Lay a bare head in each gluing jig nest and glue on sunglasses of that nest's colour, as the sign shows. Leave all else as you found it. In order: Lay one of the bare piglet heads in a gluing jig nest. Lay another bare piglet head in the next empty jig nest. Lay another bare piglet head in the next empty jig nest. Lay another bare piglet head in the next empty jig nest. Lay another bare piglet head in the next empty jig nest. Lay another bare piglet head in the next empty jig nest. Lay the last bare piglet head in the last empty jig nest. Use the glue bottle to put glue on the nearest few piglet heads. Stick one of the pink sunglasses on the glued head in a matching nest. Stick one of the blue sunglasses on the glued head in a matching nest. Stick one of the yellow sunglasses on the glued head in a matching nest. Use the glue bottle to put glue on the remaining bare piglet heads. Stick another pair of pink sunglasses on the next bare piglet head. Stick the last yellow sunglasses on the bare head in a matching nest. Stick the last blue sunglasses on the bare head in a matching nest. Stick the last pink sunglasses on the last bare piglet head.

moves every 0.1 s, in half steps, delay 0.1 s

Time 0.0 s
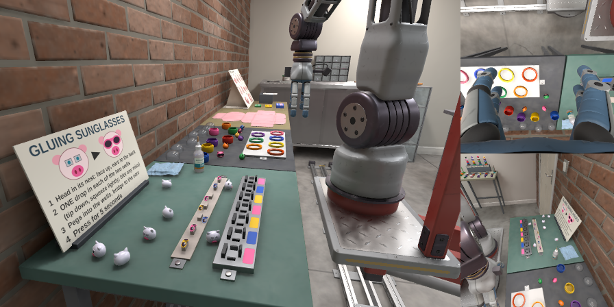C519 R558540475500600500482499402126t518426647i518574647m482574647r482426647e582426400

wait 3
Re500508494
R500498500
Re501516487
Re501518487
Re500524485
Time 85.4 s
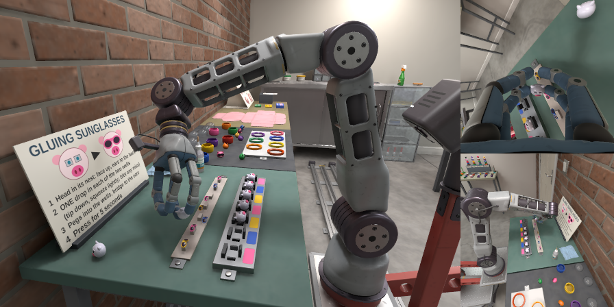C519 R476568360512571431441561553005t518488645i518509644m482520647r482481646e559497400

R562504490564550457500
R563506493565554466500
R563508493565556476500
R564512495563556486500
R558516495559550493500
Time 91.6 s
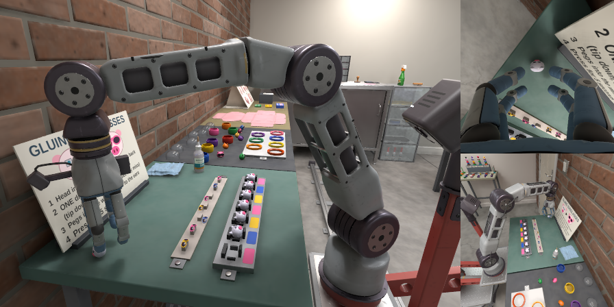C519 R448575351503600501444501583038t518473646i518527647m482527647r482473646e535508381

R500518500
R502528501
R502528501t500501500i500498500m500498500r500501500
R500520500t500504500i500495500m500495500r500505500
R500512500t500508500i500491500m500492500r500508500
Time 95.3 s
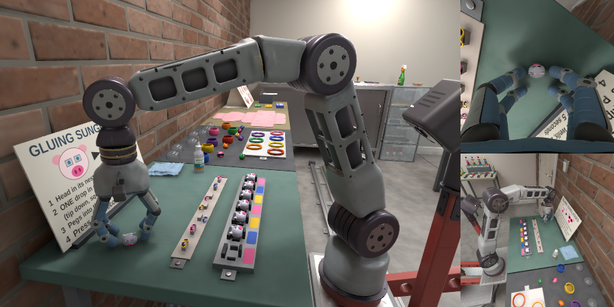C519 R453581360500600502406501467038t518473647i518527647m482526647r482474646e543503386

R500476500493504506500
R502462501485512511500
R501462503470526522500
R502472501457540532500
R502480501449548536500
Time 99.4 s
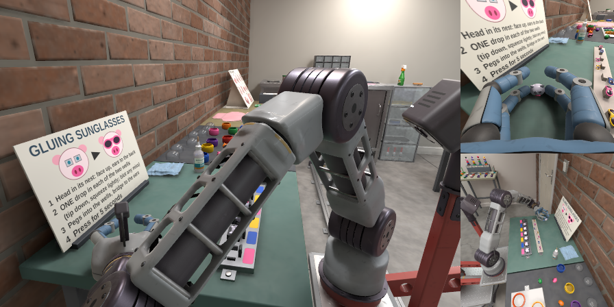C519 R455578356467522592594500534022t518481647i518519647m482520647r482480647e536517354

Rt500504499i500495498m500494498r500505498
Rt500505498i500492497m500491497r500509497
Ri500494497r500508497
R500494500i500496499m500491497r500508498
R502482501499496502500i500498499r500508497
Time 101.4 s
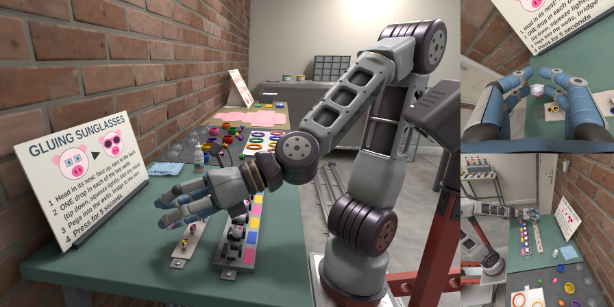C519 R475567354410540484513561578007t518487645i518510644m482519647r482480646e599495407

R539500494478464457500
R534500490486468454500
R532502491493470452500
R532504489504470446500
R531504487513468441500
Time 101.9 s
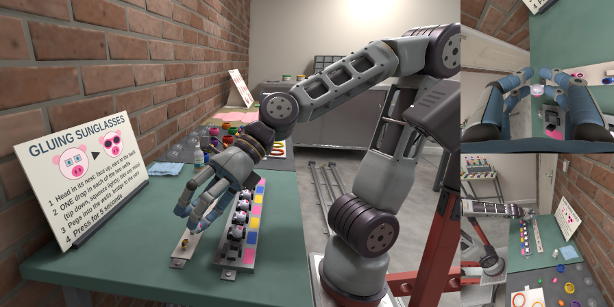C519 R485568352440565454516566573007t518487645i518510644m482519647r482480646e610496406

R529506486524470439500
R526506482530472441500
R524508482537474444500
R523512481543478446500
R521516480547480452500
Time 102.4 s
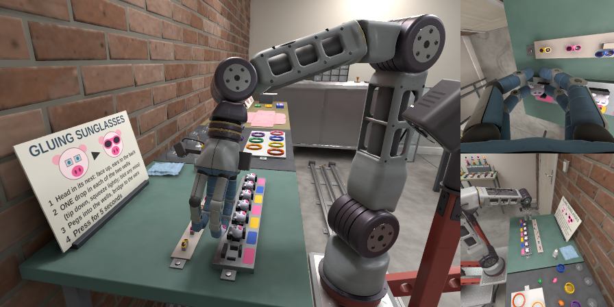C519 R493570349486592463523539589007t518487645i518510644m482519647r482480646e591494400

R519518479547484458500
R513516484533488470500
R508514490520494482500
R503508497
hold
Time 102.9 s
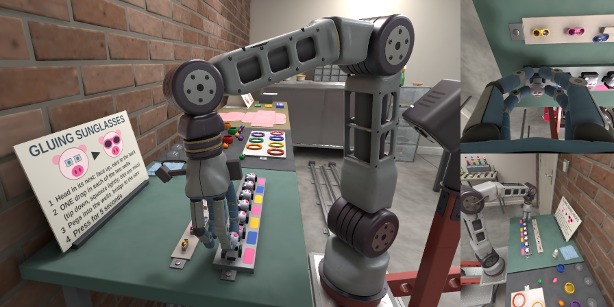C519 R499574347518598496518500598007t518487645i518510644m482519647r482480646e571495391

hold
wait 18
R500506500502500501500
R500514500503500499500
R500518500504498500500
R500520500504498500500r500508498
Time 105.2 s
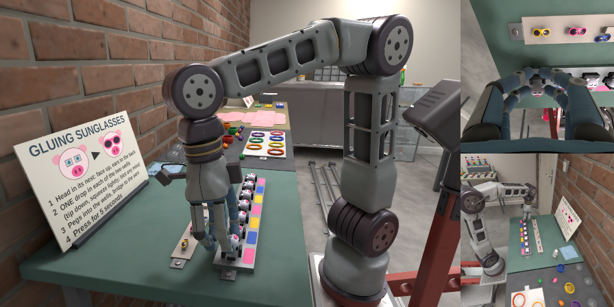C519 R499575347518598497518500598007t518487645i518510644m482519647r482480646e570495391

R500514500t500498500i500503501m500495498r500505499
R500508500t500493501i500509502m500500499r500501500
Rt500490502i500513503m500504500r500497500
Rm500504500r500497500
Rm500503500r500497500
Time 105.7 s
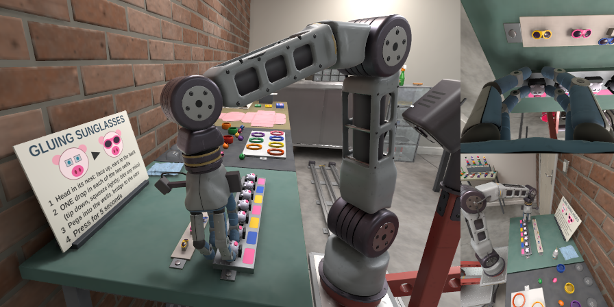C519 R499578347519598499517498598020t518481646i518517645m482521646r482479646e569495390

R500500500t500498500
hold
hold
R500496500
R497490501500502500500t500498500i500503500m500502500r500498500
R486476509493506506500t500494500i500506500m500505500r500495500
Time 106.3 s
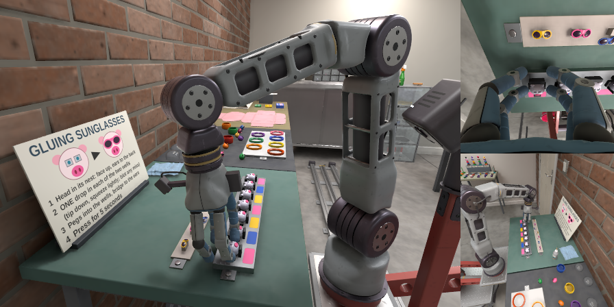C519 R499578347519598499517498598030t518477646i518523647m482524646r482476646e569495390

R471468523484510513500t500491500i500509500m500508500r500492500
R463468544472518528500t500491500i500510500m500510500r500490500
R461476560461526538500t500494500r500493500
R468480569459530548500
R472488571462532554500
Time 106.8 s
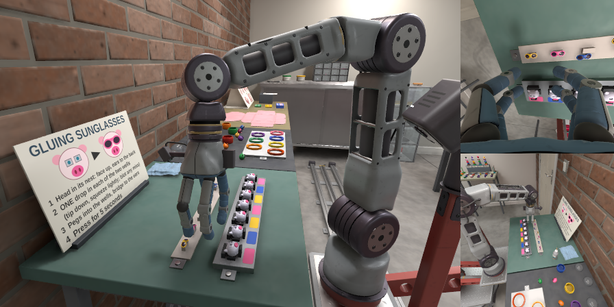C519 R490571356497597476530524592052t518466647i518534647m482534646r482466646e579494396

R477490568468534558500
R479492569476536560500
R481492570485538561500
R479494574494540560500
R478496577503542557500
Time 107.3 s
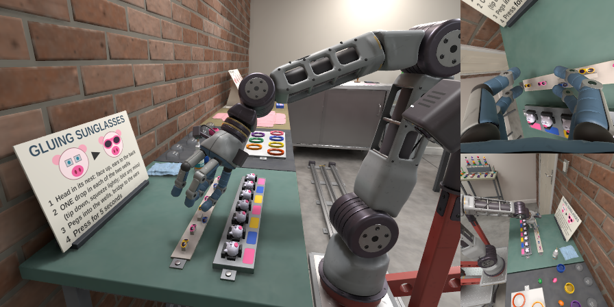C519 R482568373443574465533560572053t518466647i518535647m482535646r482465646e607495400

R477496579511546554500
R477496586521548549500
R476494587530548544500
R475494589535550536500
R479500591539556526500
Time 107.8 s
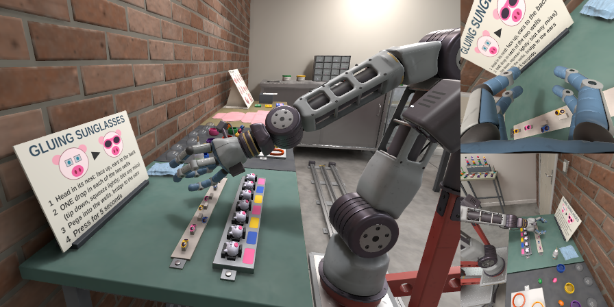C519 R475565395410543503533564569054t518465647i518535647m482535646r482465646e617498401

R481500587542558514500
R484500580542560504500
R486498574543562495500
R489500567541562488500
R491502561539562483500
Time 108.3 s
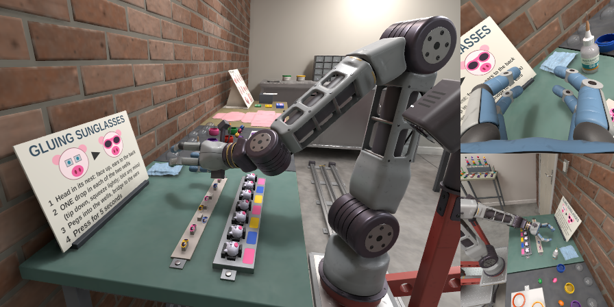C519 R472565419424526560564542564054t518465647i518535647m482535646r482465646e597494401

R495504556536564480500
R499506551530564478500
R503508546527564474500
R514510542524560473500
R521516534521552474500
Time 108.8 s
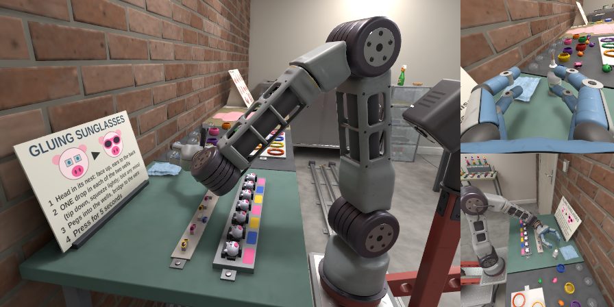C519 R474565434471514595595512527054t518465647i518535647m482535646r482465646e566496393

R522512520514532482500
R515508506506514490500
R509502499
hold
hold
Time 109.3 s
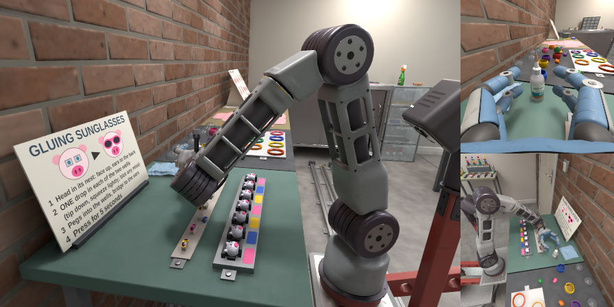C519 R478567438492508599600500508054t518465647i518535647m482535646r482465646e553499391

hold
R497506512
R498510527t500502500i500498500m500499500r500502500
R498514538t500505500i500495500m500495500r500505500
R498514538
R498512527t500505500i500495500m500495500r500505500
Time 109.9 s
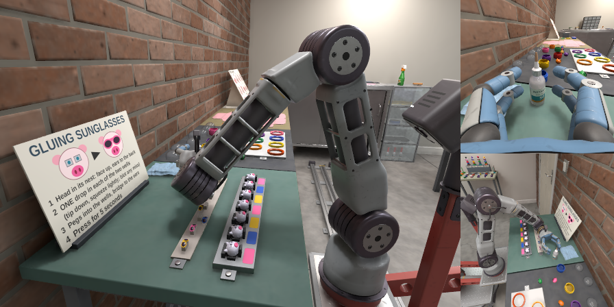C519 R478569442492508599600500508050t518467647i518533647m482534646r482467646e551499393

R499506514t500505500i500495500m500495500r500505500
R498502506t500505500i500495500m500495500r500505500
R499500502t500505500i500495500m500495500r500505500
Rt500505500i500495500m500495500r500505500
Rt500505500i500495500m500495500r500505500
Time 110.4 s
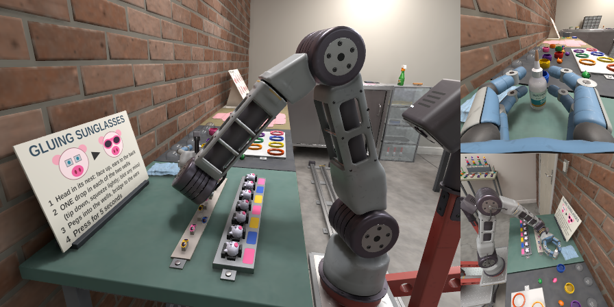C519 R478570446492508599600500508033t518476647i518525647m482526646r482475646e550500394

Rt500505500i500495500m500495500r500505500
Rt500505500i500495500m500500501r500500501
Rt500505500i500495500m500501500r500499500
Rt500505500i500495500
Rt500505500i500495500m500500499r500500499
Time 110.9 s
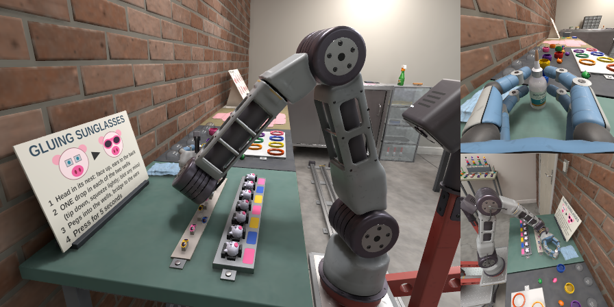C519 R478570446492508599600500508018t518484647i518518647m482524647r482477647e550500394

Rt500505500i500495500
Rt500501499i500498499m500497499r500503499
Rt500504498i500492497m500491498r500508498
Rt500508496i500487494m500486496r500513496
Rt500510496i500486494m500486496r500514496
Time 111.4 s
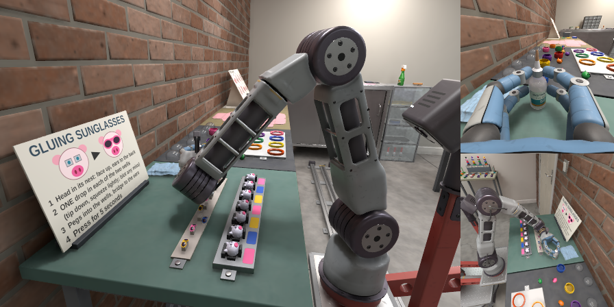C519 R478570446492508599600500508013t518486647i518515646m482523646r482478646e550500394

hold
hold
R500496500t500508497i500489496m500489497r500512497
R500488500t500507497i500490496m500490497r500510497
R500468500501498503500t500506498i500491497m500491498
R500444500500496504500i500492497m500492498r500509497
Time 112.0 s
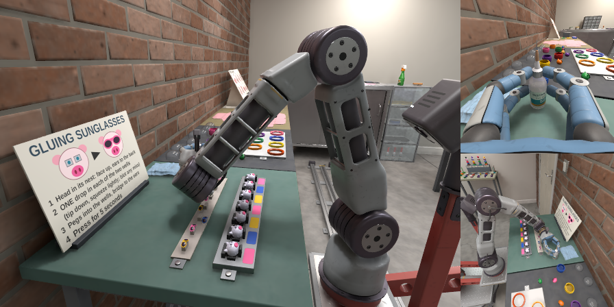C519 R478569446492508599600500508012t518487646i518515646m482522646r482479646e551499394

R506412496499488504500
R514392493498476499500t500505498r500508498
R532396491503462486500i500493498m500492498
R547418495510452470500r500507498
R558436501520448454500m500493498
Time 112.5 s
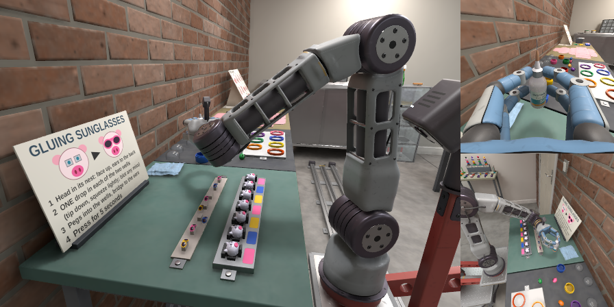C519 R480549445476509597597499524013t518486646i518515646m482522646r482479646e574494397

R564446508530450445500
R564454512543454440500
R565456515554458435500
R562458516564464431500
R558456516571470429500
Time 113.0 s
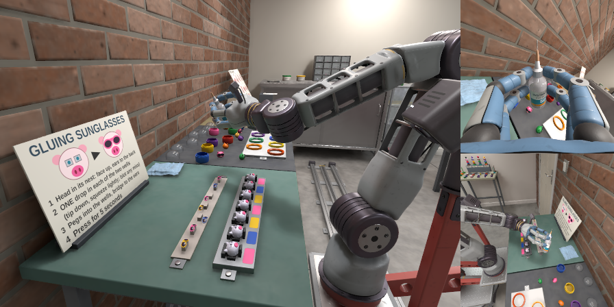C519 R494535447441503581567446551013t518486646i518515646m482523646r482479646e619499400

R551456512575478429500
R545456505579482430500
R536458497581484431500
R530460490581486431500
R521464480583486432500
